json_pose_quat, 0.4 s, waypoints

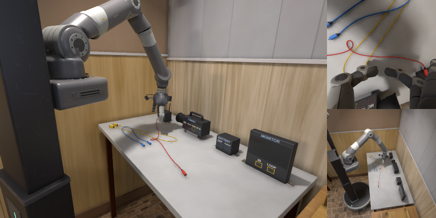R 612 4 91, 1 8 -100, 74 67 6, 15, tips 0 -20 158, 30 125 157, 0 18 160, -30 124 157. Base. Camera -276 -614 462, 80 53 -27, 56 -83 2
{"arm": {"position": [0.612, 0.004, 0.091], "rotation": [0.009, -0.404, -0.914, -0.038], "gripper": 0.015, "thumb": [0.000, -0.020, 0.158], "index": [0.030, 0.125, 0.157], "middle": [0.000, 0.018, 0.160], "ring": [-0.030, 0.124, 0.157]}, "base": [0.000, 0.000, 0.000]}

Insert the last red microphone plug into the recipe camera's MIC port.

{"arm": {"position": [0.515, -0.106, 0.090], "rotation": [0.013, -0.595, -0.803, -0.042], "gripper": 0.014, "index": [0.030, 0.125, 0.156], "middle": [0.000, 0.018, 0.159]}}
